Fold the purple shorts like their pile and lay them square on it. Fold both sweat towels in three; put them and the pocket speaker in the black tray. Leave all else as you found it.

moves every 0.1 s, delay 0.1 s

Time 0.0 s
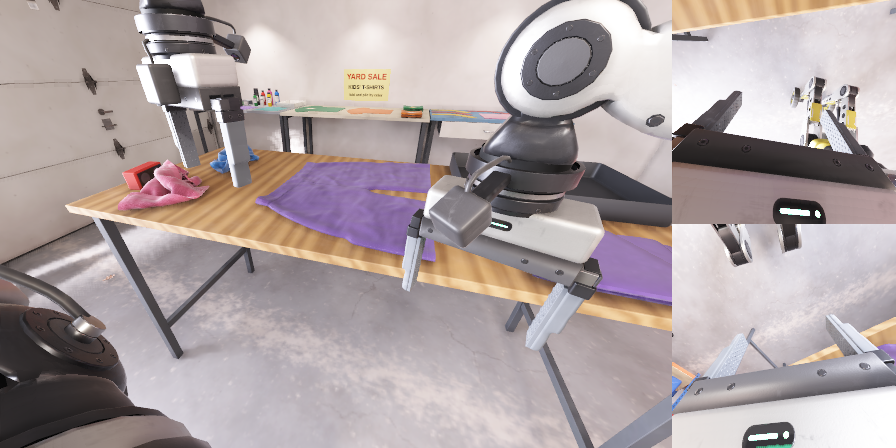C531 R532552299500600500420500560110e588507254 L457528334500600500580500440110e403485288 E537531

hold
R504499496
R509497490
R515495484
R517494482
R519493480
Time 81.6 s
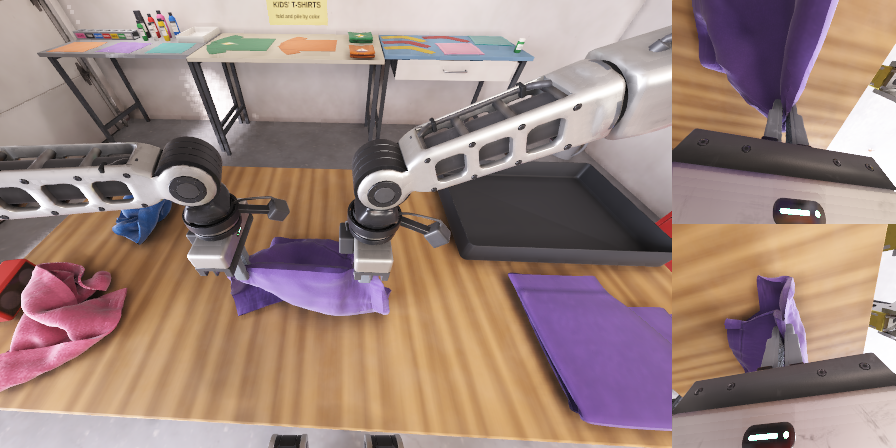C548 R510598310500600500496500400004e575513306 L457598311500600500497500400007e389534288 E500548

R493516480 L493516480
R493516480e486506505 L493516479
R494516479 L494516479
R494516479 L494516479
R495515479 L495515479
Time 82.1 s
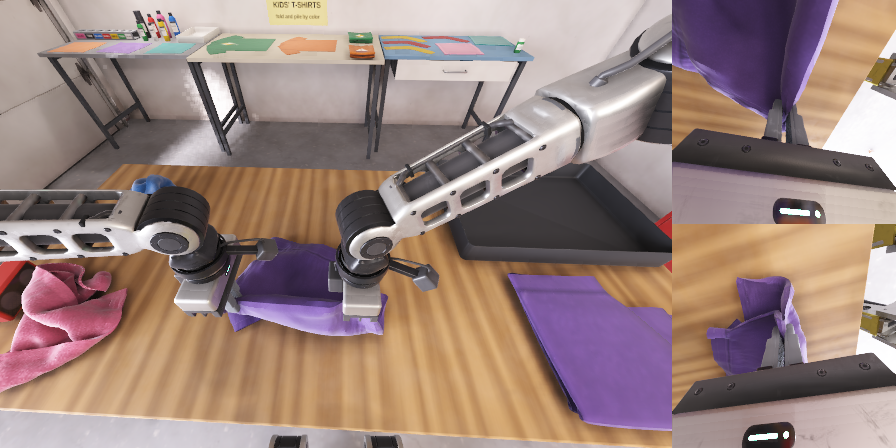C548 R506607299500600500497500400004e568517309 L453607300501600500497500400007e384539282 E500548

R495515479 L495514480
R496514481 L495514480
R496513482 L495513481
R496512482 L496512483
R497511484 L497511483
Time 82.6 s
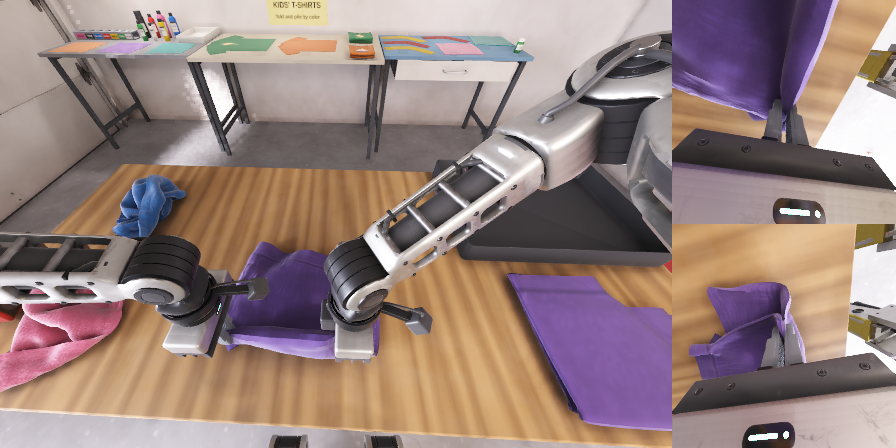C548 R504615288500600500496500400004e562523311 L451615290500600500497500400007e381542277 E500548

R498510485 L497510485
R498509487e490507501 L498509486
R498508488 L498508488
R499506490 L498506490
R499503494 L499503494
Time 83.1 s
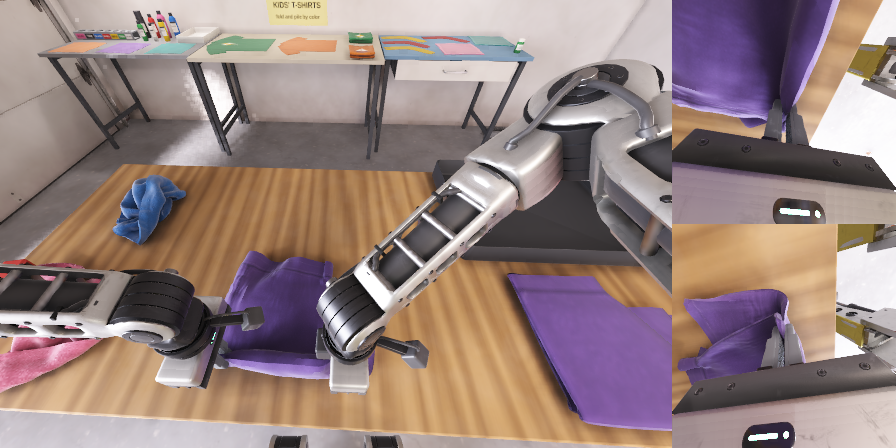C548 R502620280500600500496500400004e556528311 L449620282500600500497500400007e380546274 E500548

L500501498
R500500500
hold
R500500500500500500510 L500500500500500500505
R500500500500500500508
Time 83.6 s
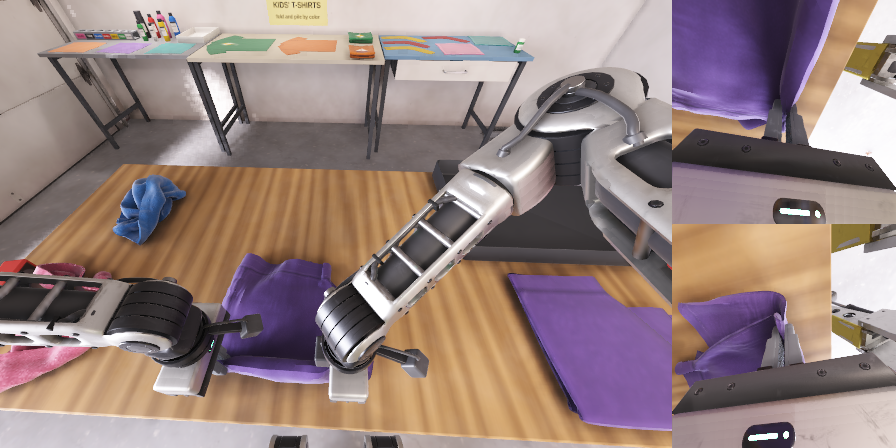C548 R502621279500600500496500400007e555530311 L449621281500600500497500400007e380546274 E500548

hold
hold
R500500500500500500515 L500500500500500500515
hold
L500499500
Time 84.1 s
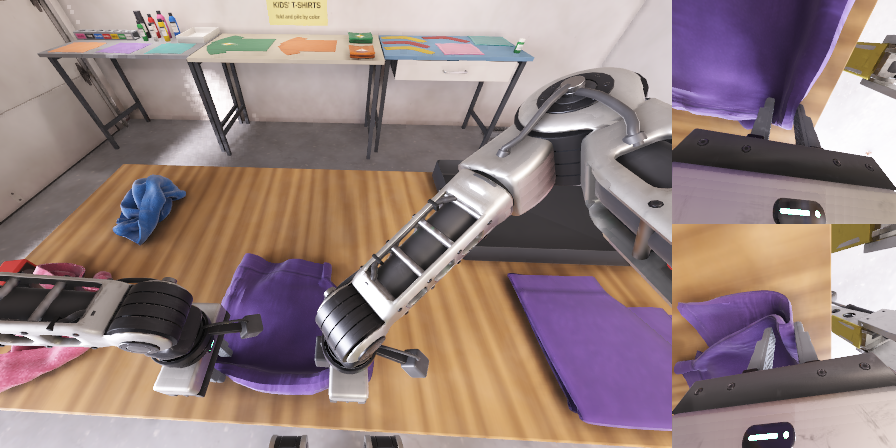C548 R502621279500600500497500400027e555530311 L449621281500600500497500400027e380546274 E500548

R500499500
R500499500500500500518 L500499501500500500518
hold
R500499500500500500505 L500499501500500500505
R500496501 L500496502e500495503
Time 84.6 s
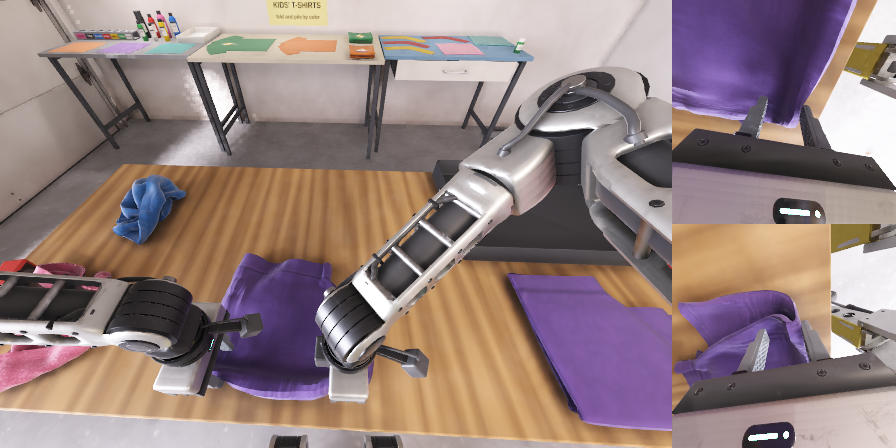C548 R502621279500600500497500400050e555529311 L449621281500600500497500400050e380546274 E500548

R500492502 L500493503
R501486503 L499488505
R501480505 L498483507
R501477507 L498479510
R501477510 L499479512
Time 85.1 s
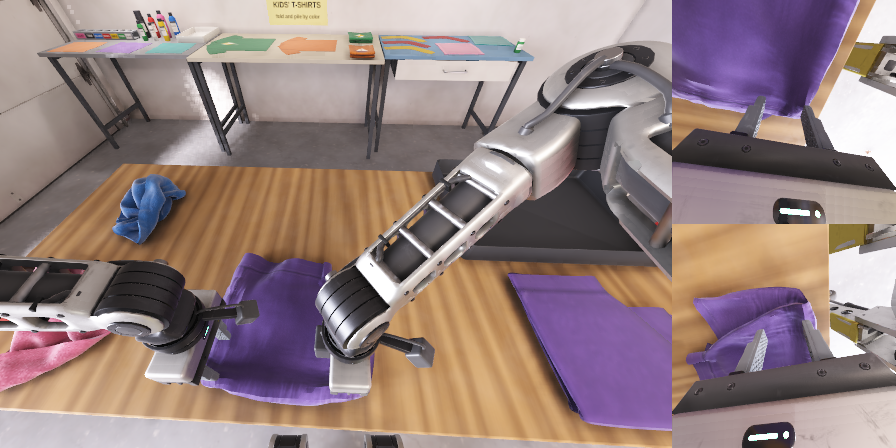C548 R502614281500600500497500400050e557525311 L449614283501600500497500400050e379542274 E500548

R502482511 L498483514
R502487512 L497487515
R502490515 L497490518
R503492519500500500503e510490497 L497491520500500500503
R504493522 L496492523
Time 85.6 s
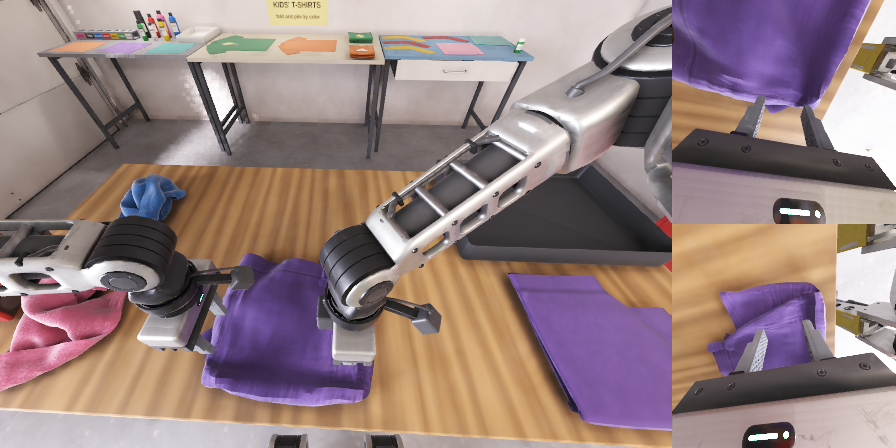C548 R503605287500600500497500400050e563518310 L447606292501600500497500400051e378537274 E500548

R505494525500500500503 L495493525
R505494528 L495493528
R506494530 L494493530
R506495532 L494494532
R506496534 L494495533500500500503
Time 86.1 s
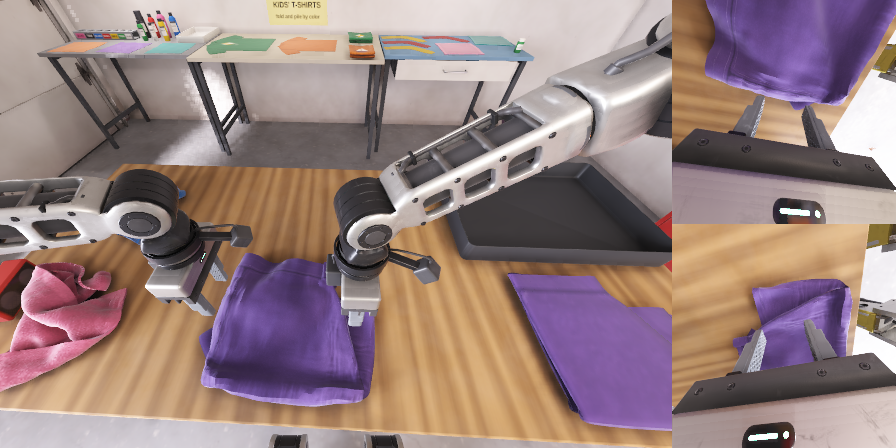C548 R506602302500600500497500400054e570515308 L444603306501600500497500400053e379535276 E500548

R507497536 L493496535e506495510
R507497536500500500503e505499498 L493496535501500500503e508494510
R507497536 L493496535
R507497536 L493497534
R507499535 L494498533
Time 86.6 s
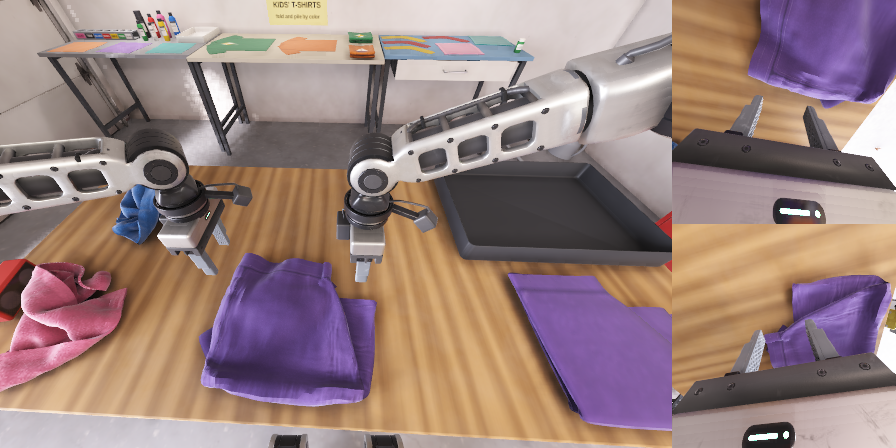C548 R510600321500600499497499400057e574515307 L441600325501600500497500400058e383533282 E500548

R506499535 L494499533
R506499533 L494499531
R506499530501500500503 L494499529500499501503
R506500528e494502502 L495499526
R504500525 L496500523500500500500
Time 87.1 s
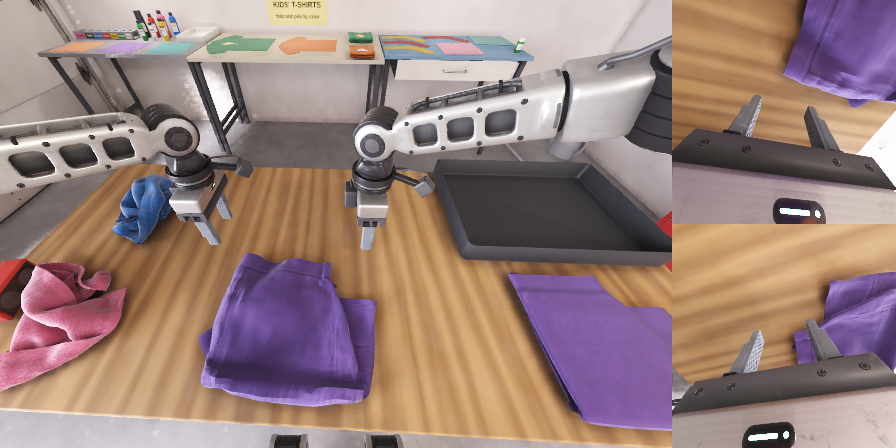C548 R513600338500600500497500400060e574519308 L438600341500600500498500400061e389533288 E500548

R502500515 L497500514
hold
hold
hold
hold
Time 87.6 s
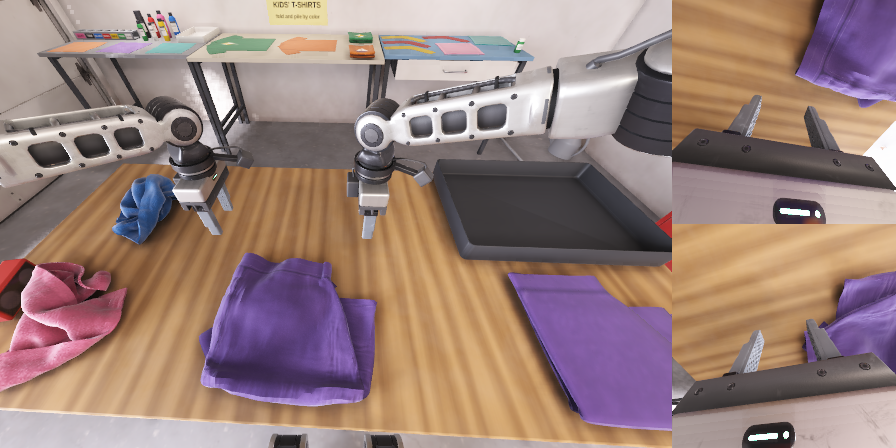C548 R514600344500600500497500400060e572520308 L437599346500600500497500400061e391534291 E500548

hold
R499501502500497501500 L501501499
R497503503500493503503 L502502498
R496505504501491504500 L503504498
R496505505501490505504 L504504498
R495506505501489506500 L505504497
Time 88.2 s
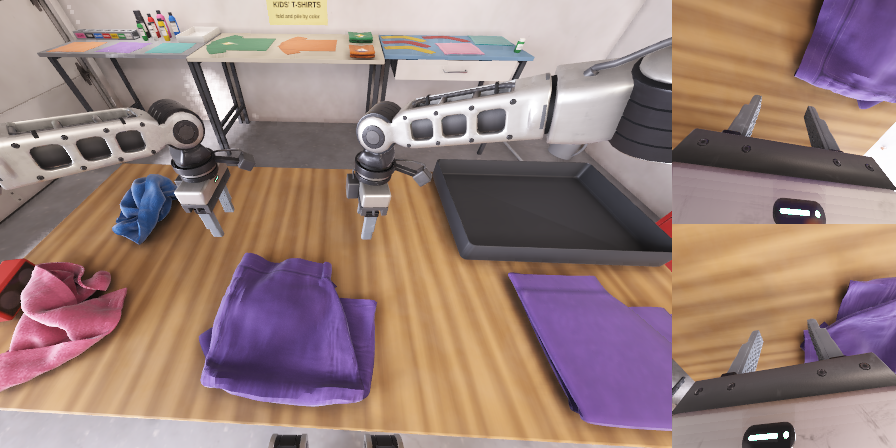C548 R513601345496600501507501400064e573521309 L437600345500600500497500400061e391534291 E500548

R495507505501488506500 L505504496500500500503
R494507506502487506500 L505505496
R493507506502486507504 L505505496
R493508506502485508500 L506505496
R493509506502484508503 L506505496e501498501
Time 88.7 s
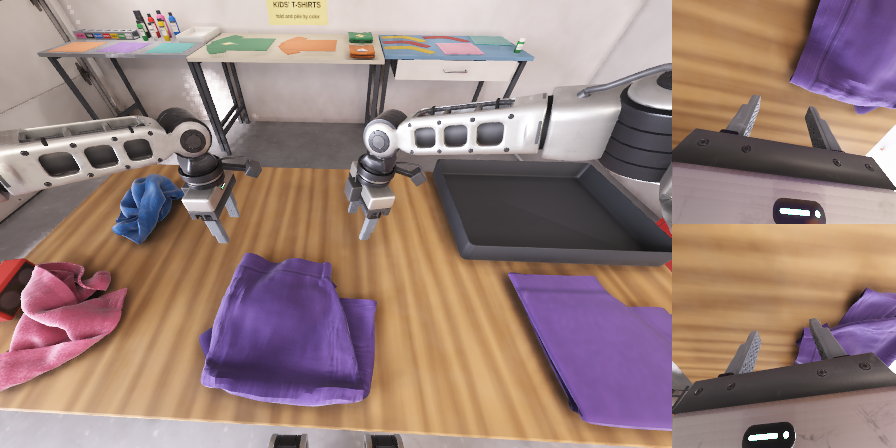C548 R510605348484599501530505405068e575527308 L440603343500600500497500400064e392535291 E500548

R494509507502484508500 L506505496
R493508507502484508500 L506505497501500500503
R493508506501484507500 L505506496
R493508506501484507504e495512500 L505505495500500500504
R493508506502485508500 L506505496
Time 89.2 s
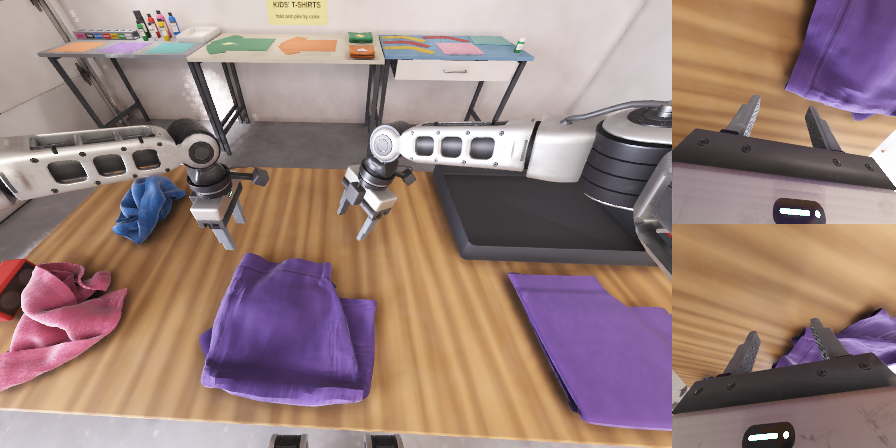C548 R506609351470595496555514418075e575535308 L443606341500600501497501400064e393536292 E500548

R493507505502486508500 L506505497500500500503
R494507504502486507500 L505505496
R495506505502487506503 L505504496
R495506505501488505500 L505504497
R495505504501489505500 L504504497
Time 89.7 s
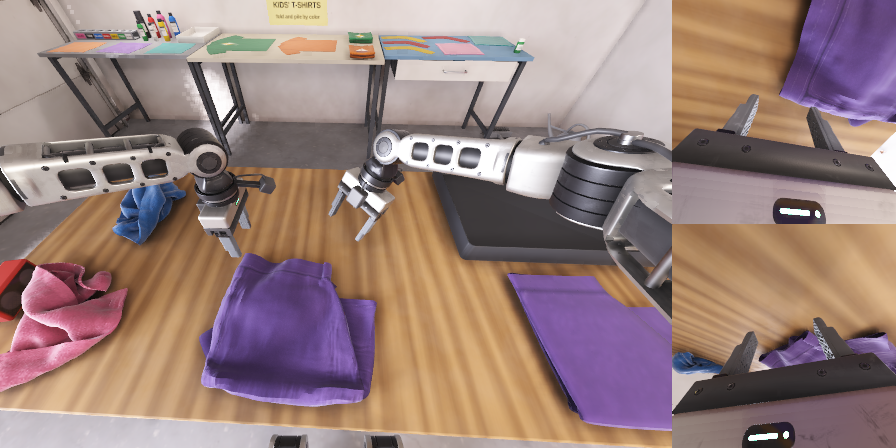C548 R503613354460591490572524435078e572543308 L446609339500600501497501400068e394537292 E500548

R496505503501491505500 L503503498
R497503502501493504500 L502502498
R498503501501496502500
L500501499
R500500500500500500500 L500500500
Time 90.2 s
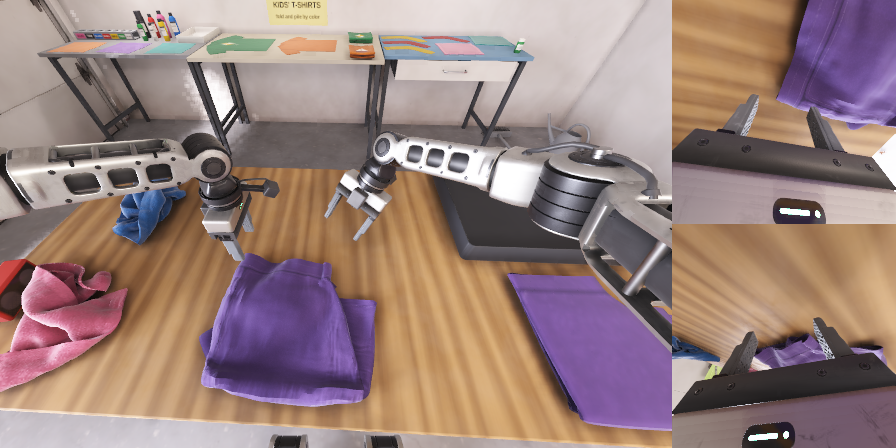C548 R501615355456588486578530445078e568547308 L447610338500600500497500400068e394538293 E500548

hold
hold
R499499497500503498500
R497499494499507496495
R496499491498510495500 L500500500
R496499489498511495491e505489502
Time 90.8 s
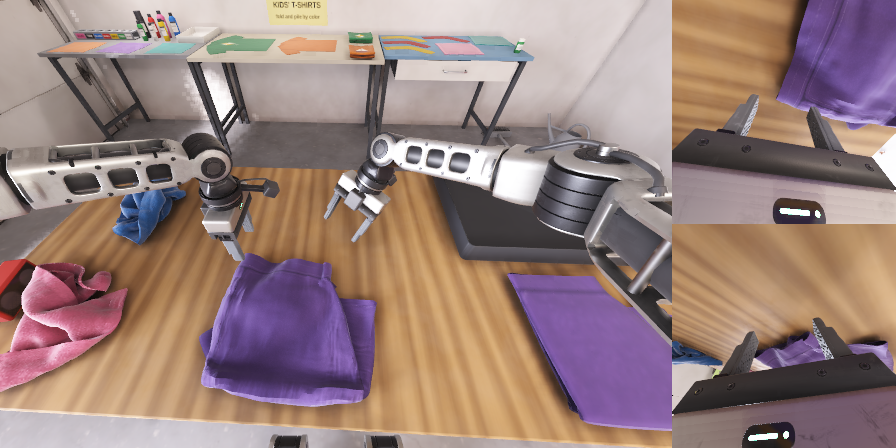C548 R500615353458590488575527439073e569546308 L447610338500600500497500400068e394538293 E500548

R495499488498512494500
R494499488498513493494
R494500487498515492500
R495500487498516492494
R495499487497516492500
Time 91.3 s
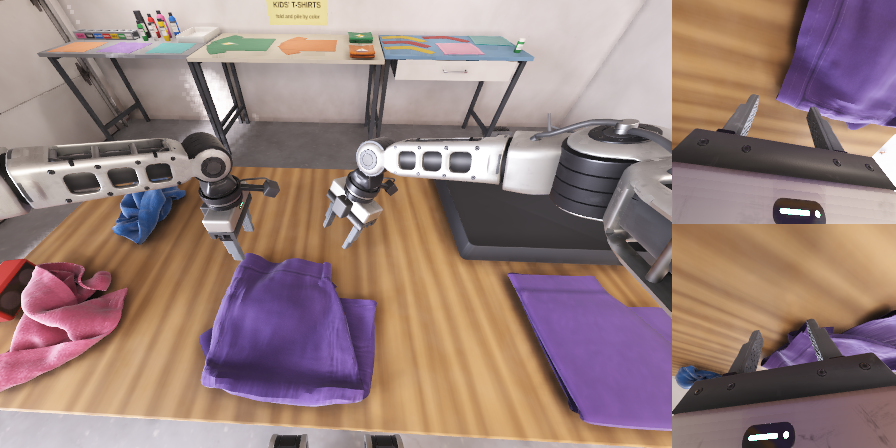C548 R498615347467594494560516422056e570540309 L448610338500600500497500400068e394538293 E500548

R494500487497517491494
R494500487497518491500e486485504
R495500487497518491494
R496500488497517491500
R496501489497517491496
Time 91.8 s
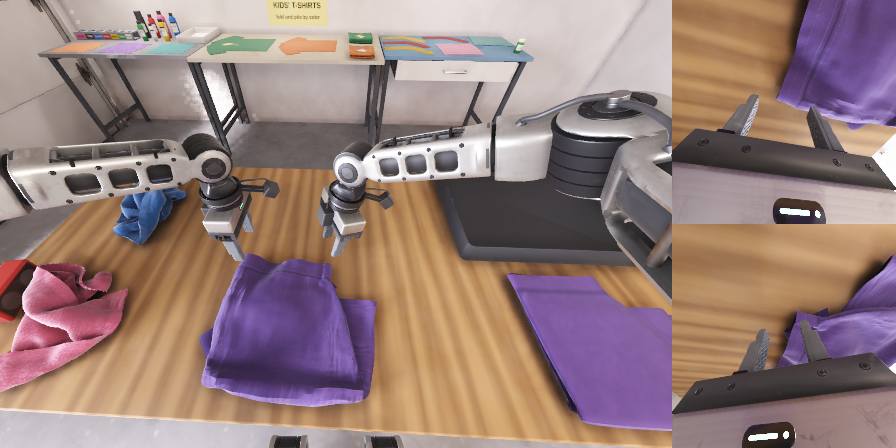C548 R495615340481598497535504406044e565533311 L447610338500600500497500400068e394538293 E500548

R496500491498516492500
R496500491499514493500
R496503492500510494500
R497506493500507495500
R497507495501505496500
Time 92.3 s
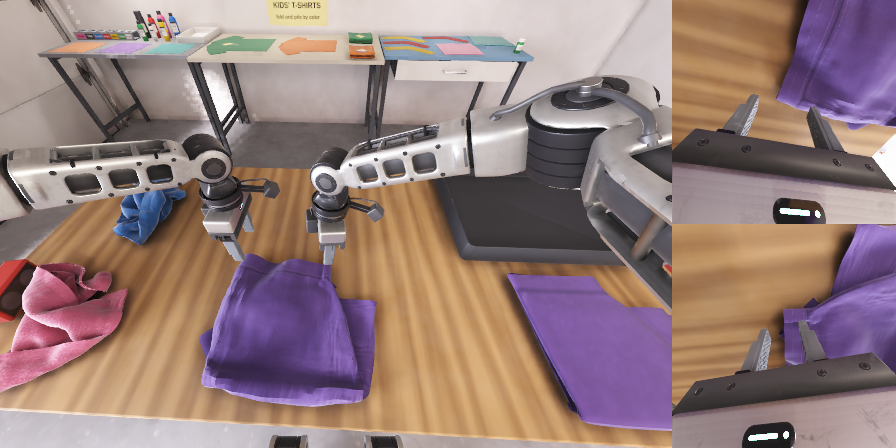C548 R493616335494600498511499401040e557531311 L447610338500600500497500400068e394538293 E500548

R498507496501504496500
R498507496501503497500
R498507497500503498500
R499504498500502499500
hold
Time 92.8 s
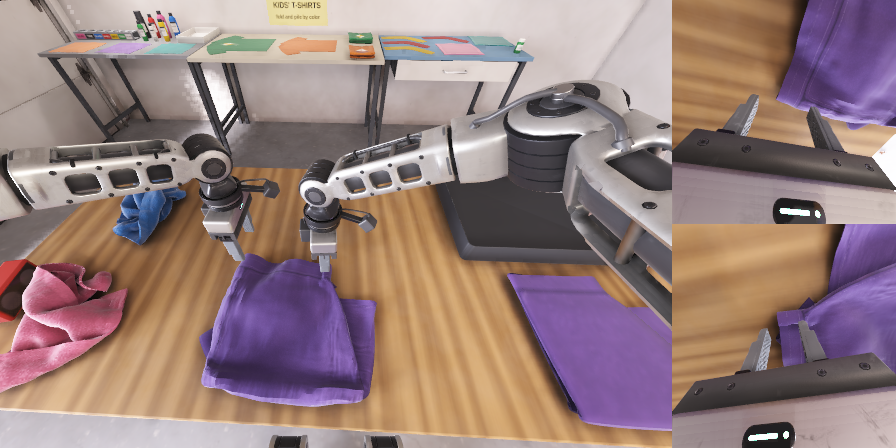C548 R491619333499600499504499400040e553532311 L448610338500600500497500400068e394538293 E500548

hold
hold
R507498500 L506500499
R515495499500500500503e513491501 L512500498500500500497
R521493498500501500500 L517500498
R522492497 L519500498500500500496
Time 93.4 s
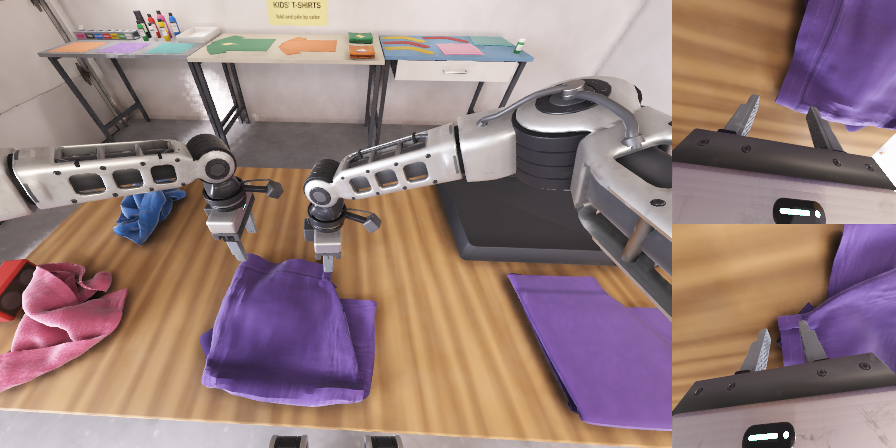C548 R495618333500600500504500400043e555530311 L450610338500600500497500400065e395538294 E500548

R524492497500501499500 L521500498500499500500
R525491497500501499500 L523501498500499500496
R525491497500502500500 L524501497
R524492498500502500503e522489495 L525502497500499500495
R522493498e518489495 L526502497
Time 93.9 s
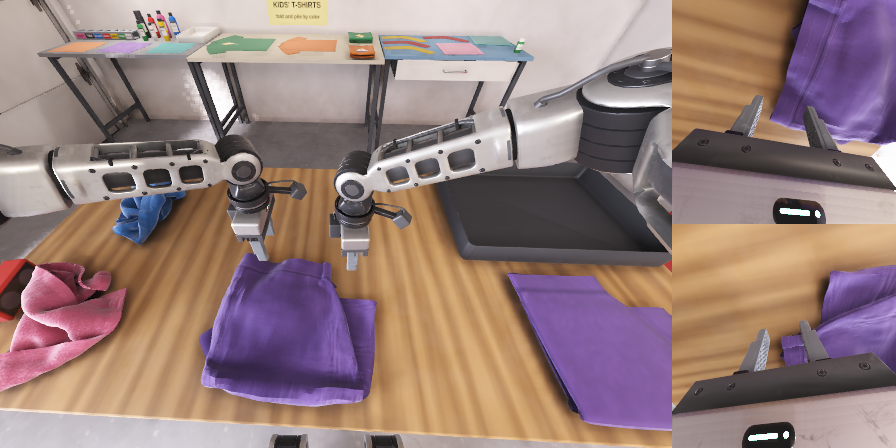C548 R507613332500600500501500400043e567525310 L461610337500600500498500400057e402539298 E500548

R520493498 L526502498500499500496
R520493497500501500500 L527502498
R520492498 L528502498500499500496e522502510
R519493498 L530503498e524501510
R518494498500501499503 L531503498500499500496e527503510
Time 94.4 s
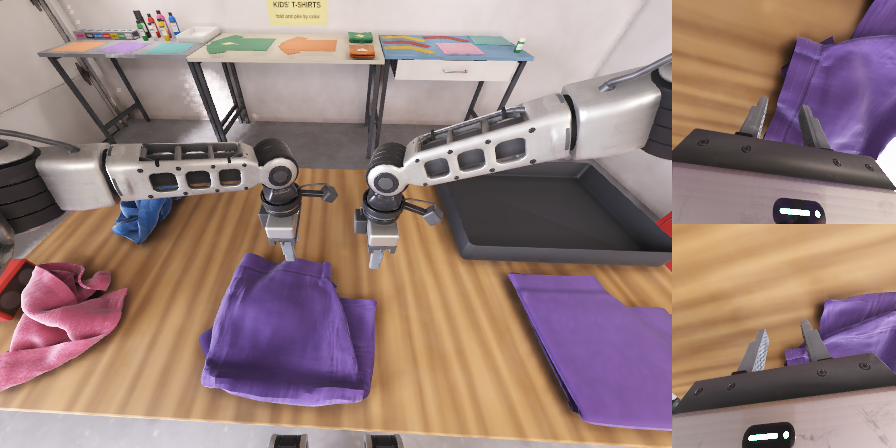C548 R518609330500600500500500400046e578520307 L475611335500600500500500400044e413541304 E500548

R516494498 L530504498500498500500e525504508
R515494499 L528505498500498499496e522503506
R513495499 L522506498e518504504
R511496499 L515506499500499500500
R509497499500501500500 L508507500
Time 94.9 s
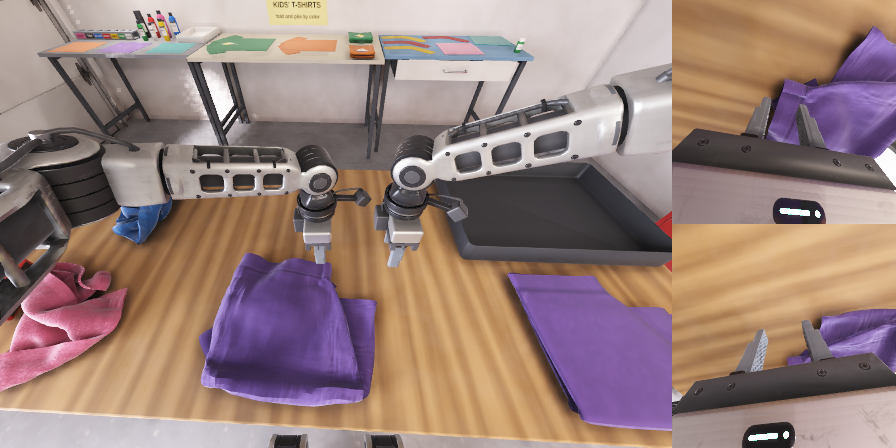C548 R527606330500600501499501400049e585517304 L490613334500600500502500400036e425543308 E500548

R508497499 L504508500
R506498500 L501509500
R504498500 L500510500
R502499500499501500500 L500510500
R501499500 L500508500
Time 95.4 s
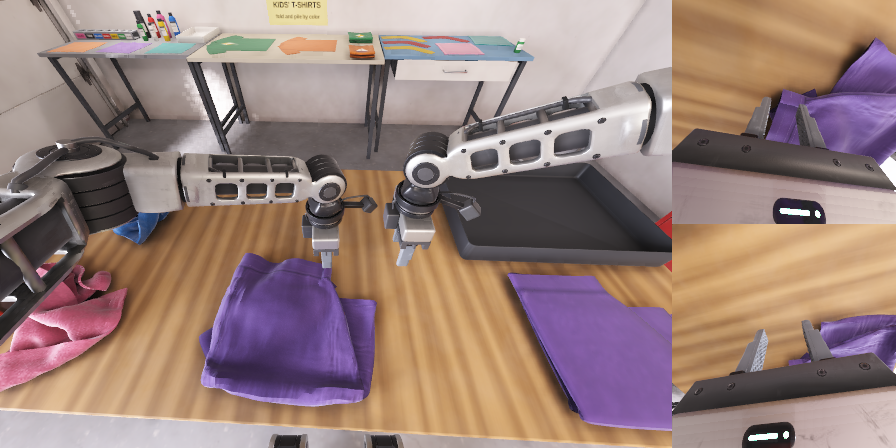C548 R531605329500600501498501400049e588517302 L493618334500600500503500400036e428545308 E500548

R501500500500500500500 L500505500
hold
hold
hold
L500501500
L500503500
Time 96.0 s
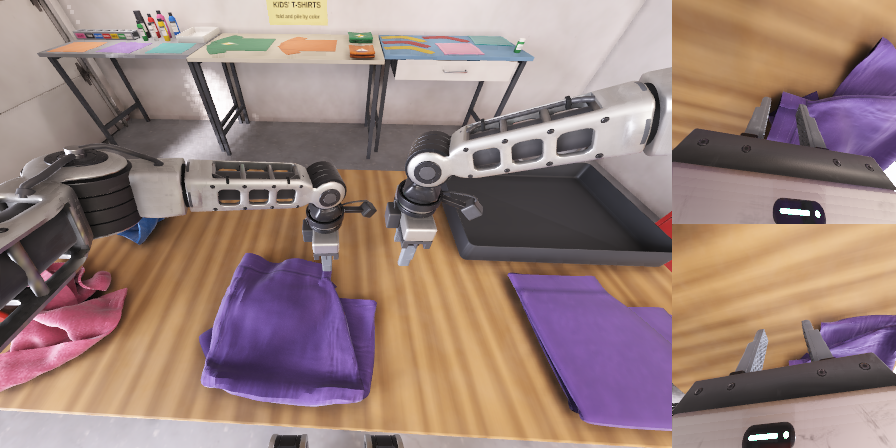C548 R531605329500600500497500400049e589517301 L493620334500600500503500400036e428547308 E500548

L500505500
L500506500
L500506500
L500506500
L500506500
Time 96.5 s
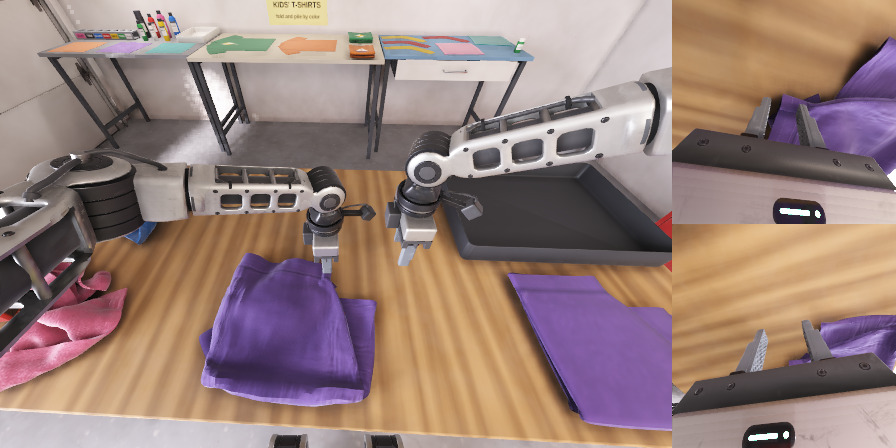C548 R531605329500600500497500400049e589517301 L493623334500600500503500400036e429548307 E500548

L500506500500499500500
L500506500
L500506500
L500505500
L500505500
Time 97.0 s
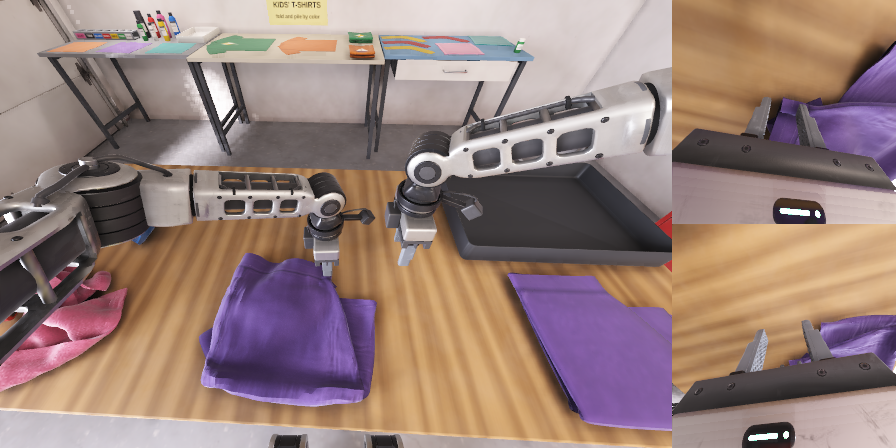C548 R531605329500600500497500400049e589517301 L493626334500600500504500400036e430550307 E500548

L500505500
L500505500
L500504500
L500505500
L500505500
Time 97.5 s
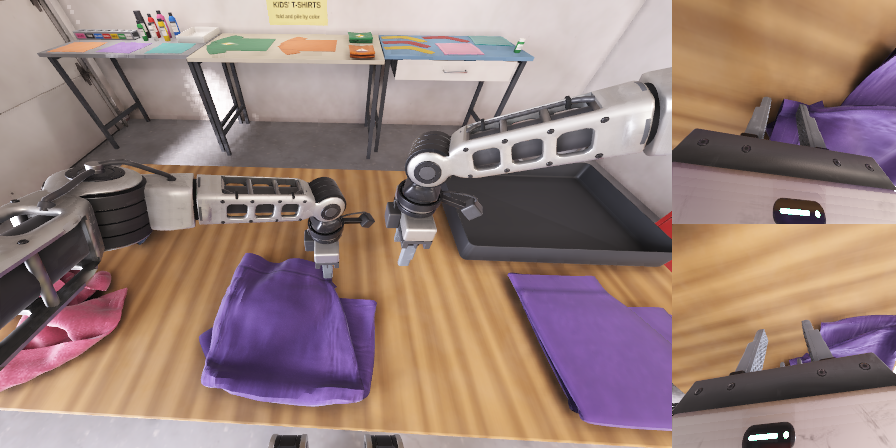C548 R531605329500600500497500400049e589517302 L493628334500600500504500400036e430551307 E500548

L500500500
hold
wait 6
L500502500
hold
L500502500500500499494
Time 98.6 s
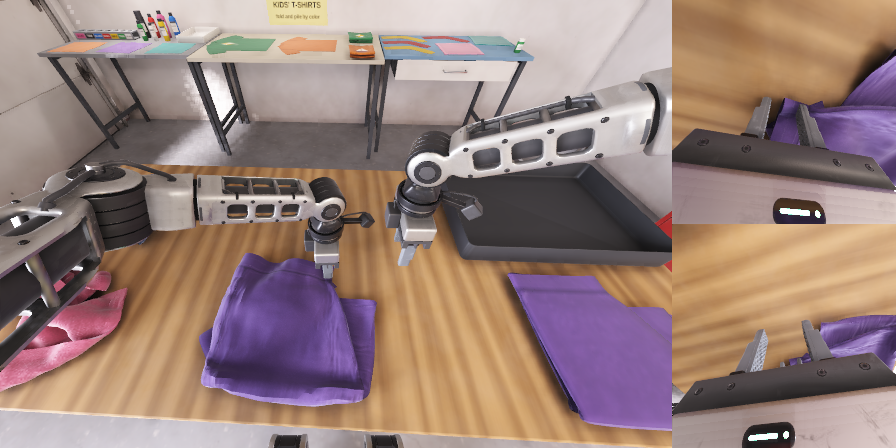C548 R531605329500600500497500400049e589517302 L493628334500600500504500400036e430551307 E500548

hold
hold
L499503501
L499503501500500500494
hold
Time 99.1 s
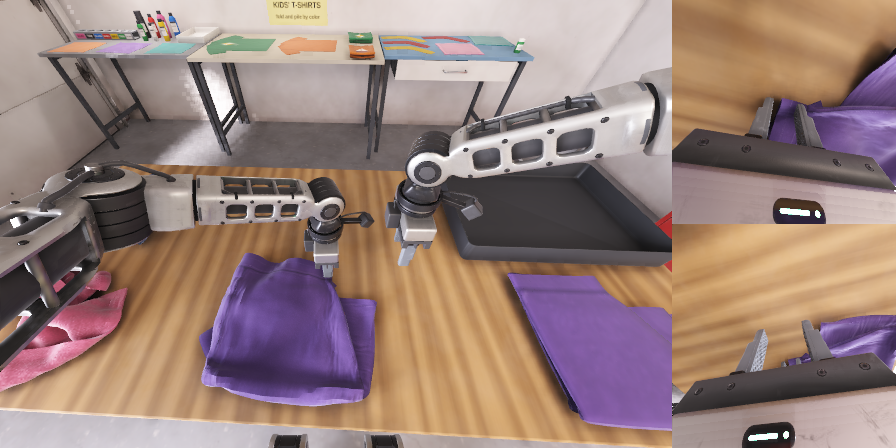C548 R531605329500600500497500400049e589517302 L493629335501600499504499400024e430552307 E500548

L500502501501500501497
hold
L499503501501500500496
L499502500
L499502500500500500493
